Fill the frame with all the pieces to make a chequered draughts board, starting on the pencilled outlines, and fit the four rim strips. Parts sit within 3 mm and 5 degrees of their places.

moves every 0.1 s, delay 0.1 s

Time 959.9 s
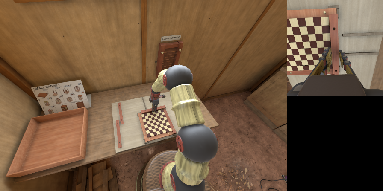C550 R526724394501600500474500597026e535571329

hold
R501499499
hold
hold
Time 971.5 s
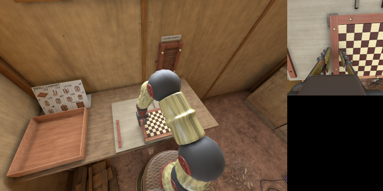C550 R499726357500600500597500526033e519564313

R491485496
R480490491
R466495487500501500505
R453497483
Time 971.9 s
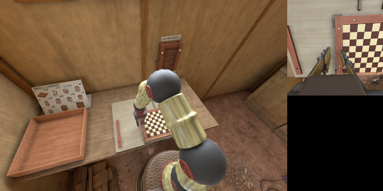C550 R490722355500600500597500525033e515561309

R444498480
R439498478
R439499478
R441499478
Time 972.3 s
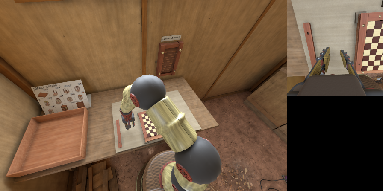C550 R466722347501600501597499525038e503563304

R449501480
R459503485
R472505490
R485506494
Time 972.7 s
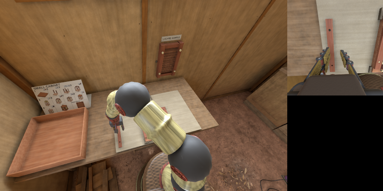C550 R449724340501600501597499525038e493567301

R495504497
R500502499
hold
hold
